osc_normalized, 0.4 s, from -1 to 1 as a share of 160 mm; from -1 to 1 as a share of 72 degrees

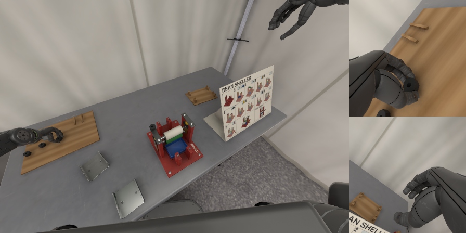R 531 -360 1227, 28 10 -96, 90 33 29, 35, tips 12 15 104, 18 63 105, 3 63 105, -11 64 102, -23 65 92. L 510 589 761, 0 0 -100, -98 -19 0, 19, tips 12 -24 104, 21 -55 105, 5 -55 105, -9 -34 53, -18 -33 49. Base. Camera 130 -7 1337, 64 -6 -77, -9 -100 0

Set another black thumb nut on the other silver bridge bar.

[0.000, 0.000, 0.000, 0.000, 0.000, 0.000, 0.13, 0.000, 0.000, 0.000, 0.000, 0.000, 0.000, 0.000, 0.000, 0.000, 0.000, 0.000, 0.000, 0.000, 0.000, 0.000, 0.000, -0.002, 0.176, 0.000, 0.000, 0.000, 0.91, 0.000, 0.000, 0.000, -0.004, 0.005, -0.007, 0.003, 0.007, -0.003, 0.000, 0.000, -0.008, -0.002, 0.000, -0.014, 0.000, 0.000, 0.000]
